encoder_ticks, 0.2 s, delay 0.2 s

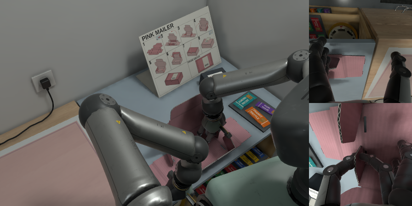R joints 88 19 -116 87 -75 -11 54, 548 -180 39, 10 -27 -96, -25 92 -28, 0, tips 0 -11 145, 23 79 144, 0 4 145, -23 78 145. L joints 92 12 -124 127 -71 -22 128, 339 103 46, 13 13 -98, -25 96 9, 126, tips 0 76 145, 23 -74 146, 0 -74 146, -23 -74 146. Torso joints 778. Base. Camera -78 323 1059, 63 -24 -74, -35 -94 0
3051,2263,723,3034,1192,1919,2661,0,0,-11,145,23,79,144,0,4,145,-23,78,145,3096,2180,639,3489,1237,1798,3499,126,0,76,145,23,-74,146,0,-74,146,-23,-74,146,778,0,0,2048

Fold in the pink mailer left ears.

3048,2254,718,3024,1187,1918,2663,0,0,14,131,23,77,145,0,-29,122,-23,78,145,3131,2209,653,3399,1268,1865,3376,126,0,76,145,23,-74,147,0,-74,146,-23,-74,147,775,0,0,2048
